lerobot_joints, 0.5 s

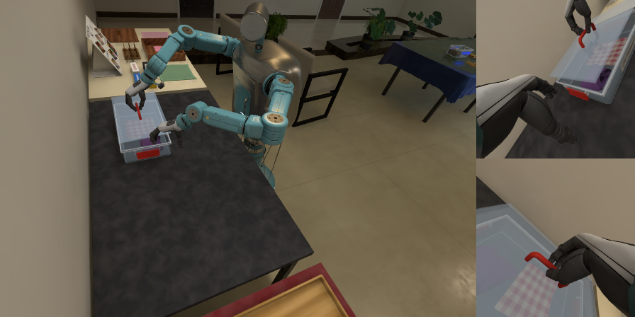R joints 114 8 -110 66 73 -59 67, 677 -35 169, 4 0 -100, 100 1 4, 5, tips 15 37 124, 24 57 125, 6 57 125. L joints 104 59 -95 102 75 -47 25, 594 246 163, 10 -5 -99, -90 42 -11, 88, tips 15 4 125, 24 -99 125, 6 -98 125. Torso joints 246. Base. Camera 702 1035 850, -36 -62 -69, -91 39 12
{"right_j1.pos": 113.7, "right_j2.pos": 8.1, "right_j3.pos": -110.5, "right_j4.pos": 66.3, "right_j5.pos": 73.4, "right_j6.pos": -59.0, "right_j7.pos": 67.2, "right_grip.pos": 6, "right_thumb_x.pos": 15.2, "right_thumb_y.pos": 36.8, "right_thumb_z.pos": 124.1, "right_index_x.pos": 24.4, "right_index_y.pos": 56.9, "right_index_z.pos": 125.1, "right_middle_x.pos": 5.9, "right_middle_y.pos": 57.4, "right_middle_z.pos": 125.1, "left_j1.pos": 104.2, "left_j2.pos": 58.8, "left_j3.pos": -94.7, "left_j4.pos": 102.3, "left_j5.pos": 75.0, "left_j6.pos": -47.3, "left_j7.pos": 24.9, "left_grip.pos": 92, "left_thumb_x.pos": 15.2, "left_thumb_y.pos": 4.5, "left_thumb_z.pos": 124.6, "left_index_x.pos": 23.5, "left_index_y.pos": -98.9, "left_index_z.pos": 125.2, "left_middle_x.pos": 6.0, "left_middle_y.pos": -98.3, "left_middle_z.pos": 125.4, "t1.pos": 245.6, "forward.pos": 0.0, "left.pos": 0.0, "turn_left.pos": 0.0}

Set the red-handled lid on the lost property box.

{"right_j1.pos": 113.2, "right_j2.pos": 8.5, "right_j3.pos": -112.1, "right_j4.pos": 69.7, "right_j5.pos": 68.3, "right_j6.pos": -58.4, "right_j7.pos": 73.0, "right_grip.pos": 0, "right_thumb_x.pos": 16.6, "right_thumb_y.pos": 55.1, "right_thumb_z.pos": 117.1, "right_index_x.pos": 22.4, "right_index_y.pos": 47.7, "right_index_z.pos": 121.6, "right_middle_x.pos": 5.5, "right_middle_y.pos": 48.8, "right_middle_z.pos": 121.1, "left_j1.pos": 105.0, "left_j2.pos": 59.1, "left_j3.pos": -94.1, "left_j4.pos": 102.7, "left_j5.pos": 75.6, "left_j6.pos": -48.3, "left_j7.pos": 24.8, "left_grip.pos": 92, "left_thumb_x.pos": 15.1, "left_thumb_y.pos": 4.9, "left_thumb_z.pos": 123.7, "left_index_x.pos": 23.5, "left_index_y.pos": -99.0, "left_index_z.pos": 125.1, "left_middle_x.pos": 6.0, "left_middle_y.pos": -98.1, "left_middle_z.pos": 125.5, "t1.pos": 239.0, "forward.pos": 0.0, "left.pos": -0.2, "turn_left.pos": 0.0}
